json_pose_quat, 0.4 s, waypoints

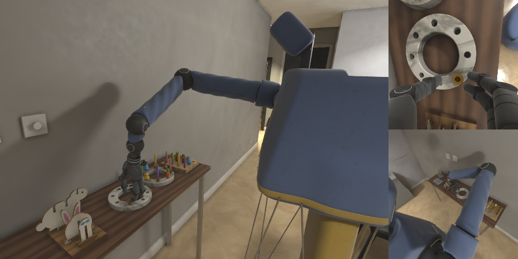R 745 190 78, 20 -4 -98, -94 26 -20, 51, tips 0 -36 176, 15 41 178, -15 35 178. Base. Camera 138 944 659, 34 -90 -26, -93 -36 3
{"arm": {"position": [0.745, 0.190, 0.078], "rotation": [0.067, -0.603, 0.791, -0.077], "gripper": 0.051, "thumb": [0.000, -0.036, 0.176], "index": [0.015, 0.041, 0.178], "middle": [-0.015, 0.035, 0.178]}, "base": [0.000, 0.000, 0.000]}

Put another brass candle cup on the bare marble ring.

{"arm": {"position": [0.734, 0.049, 0.154], "rotation": [0.134, -0.554, 0.821, -0.040], "gripper": 0.048, "thumb": [0.000, -0.035, 0.176], "index": [0.015, 0.035, 0.178]}}
